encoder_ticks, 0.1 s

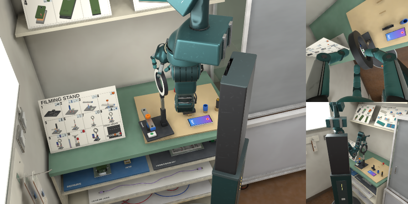R joints 70 22 140 45 -108 166, 312 -304 408, 32 -11 -94, -89 31 -34, 49, tips 0 -32 153, 28 16 152, -28 16 152. Torso joints 830. Base. Camera -245 1002 1375, 33 -70 -64, -93 -37 -7
2841,2300,3645,2559,817,3934,49,0,-32,153,28,16,152,-28,16,152,830,0,0,2048

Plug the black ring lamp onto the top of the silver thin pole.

2836,2282,3635,2547,840,3914,49,0,-32,153,29,16,152,-29,16,152,830,0,0,2048
